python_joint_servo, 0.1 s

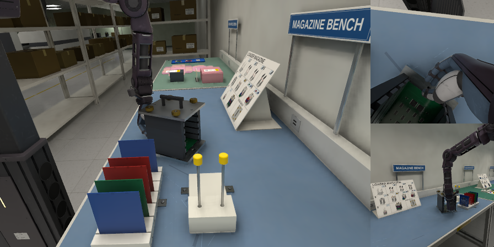R joints 24 69 -109 81 63 -29 -21, 53 -458 51, -56 -57 -59, 21 60 -77, 13, tips 13 26 105, 20 52 105, 5 52 105, -8 34 56, -18 33 50. Torso joints 928. Base. Camera -647 -610 415, 90 3 -43, 1 -100 -6
arm.servo_j([0.419, 1.206, -1.902, 1.415, 1.100, -0.509, -0.367])
arm.gripper.move(0.013)
arm.move_thumb(0.013, 0.026, 0.105)
arm.move_index(0.020, 0.052, 0.105)
arm.move_middle(0.005, 0.052, 0.105)
arm.move_ring(-0.008, 0.034, 0.056)
arm.move_little(-0.018, 0.033, 0.050)
torso.move(0.928)
base.move(0.000, 0.000, 0.000)

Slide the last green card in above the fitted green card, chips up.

arm.servo_j([0.473, 1.337, -1.909, 1.736, 0.931, -0.655, -0.390])
arm.move_thumb(0.013, 0.027, 0.105)
